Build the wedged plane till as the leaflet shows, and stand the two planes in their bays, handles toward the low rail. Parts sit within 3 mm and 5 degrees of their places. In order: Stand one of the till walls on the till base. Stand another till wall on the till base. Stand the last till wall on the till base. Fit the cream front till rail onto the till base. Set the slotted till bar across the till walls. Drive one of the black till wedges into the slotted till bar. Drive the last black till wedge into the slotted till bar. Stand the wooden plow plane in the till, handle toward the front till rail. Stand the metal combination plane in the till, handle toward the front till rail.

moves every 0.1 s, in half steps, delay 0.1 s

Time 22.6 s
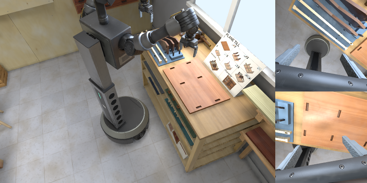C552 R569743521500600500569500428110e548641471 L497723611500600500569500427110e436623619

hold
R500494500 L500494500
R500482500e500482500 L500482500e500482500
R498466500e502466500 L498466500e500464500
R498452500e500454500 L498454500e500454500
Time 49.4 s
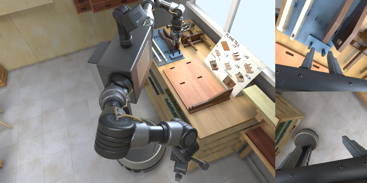C552 R524721314500600500469500405110e470619307 L556769585500600500580500559034e503675601

L457502612502530500500
L463502598502526500500e466494502
L471502577500522498500
L478500556500516500500
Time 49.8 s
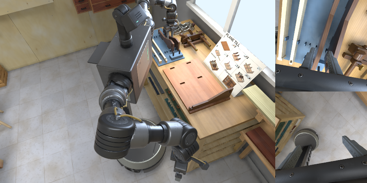C552 R524721314500600500469500405110e470619307 L546769611500600500592500539034e492672601

L486500539502510500500
L494500519502506500500
hold
hold
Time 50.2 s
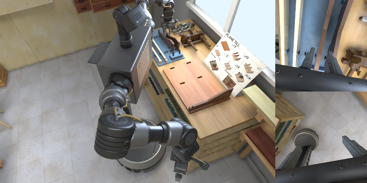C552 R524721314500600500469500405110e470619307 L543769618500600500595500532034e492671601

hold
hold
L500520498
L500542498
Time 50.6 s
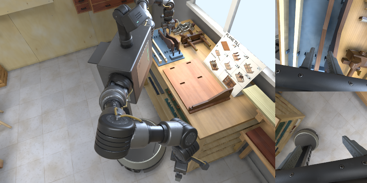C552 R524721314500600500469500405110e470619307 L543770617500600500595500532034e492671601

L502558500
L502566500500498500500e540502500
L502560500e544496501
L498550500e540498498
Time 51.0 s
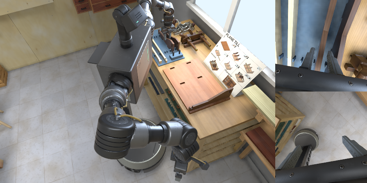C552 R524721314500600500469500405110e470619307 L543783617499600500594501533034e498673601

L498536498e530498499
L498522500e520500498
L500512500
hold
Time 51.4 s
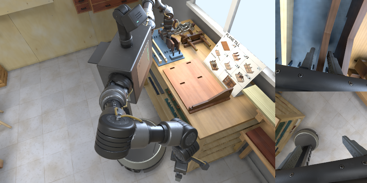C552 R524721314500600500469500405110e470619307 L543790617500600500594500533034e505673601

hold
L500498500500500498466
hold
hold
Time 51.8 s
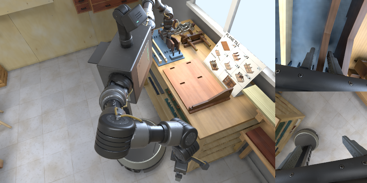C552 R524721314500600500469500405110e470619307 L543790617500600500594500533033e505673601

hold
hold
hold
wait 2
L500478500
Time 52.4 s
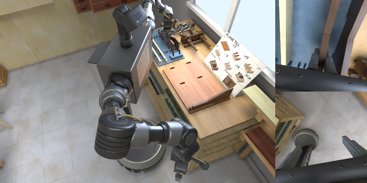C552 R524721314500600500469500405110e470619307 L543790617500600500594500533014e505673601

L500454498e482470500
L500430496
L503414488
L511418471500494500500
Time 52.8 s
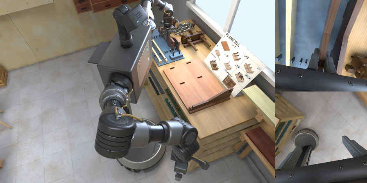C552 R524721314500600500469500405110e470619307 L543781617500600500594499533014e501668601

L517434454500484502500
L528458431500470502500e498500500
L538478412498460500500e510514501
L546492396498456500500e530522501
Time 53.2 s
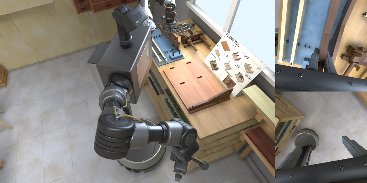C552 R524721314500600500469500405110e470619307 L547767607500600501589500545014e497663601

L547500389498456500500
L547502387500456500500
L545500386500456500500
L545500386500456500500
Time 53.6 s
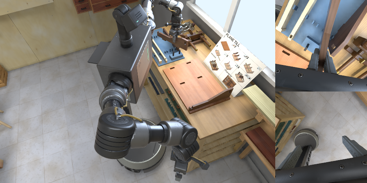C552 R524721314500600500469500405110e470619307 L557766584500600501569500572014e506668600

L545500386498454500500
L547500387498454500500
L545502388500456500500
L545502384500454500500
